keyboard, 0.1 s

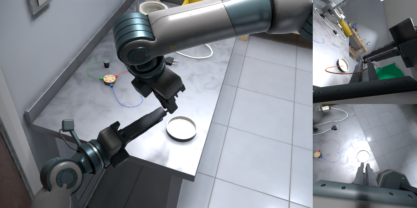R 63 550 539, 31 91 28, 67 0 -74, 10. L 36 563 515, 74 0 67, 24 -93 -27, 17. Camera 717, 4 71 70, 100 -6 0

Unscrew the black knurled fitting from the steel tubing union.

R> x10 L> d1
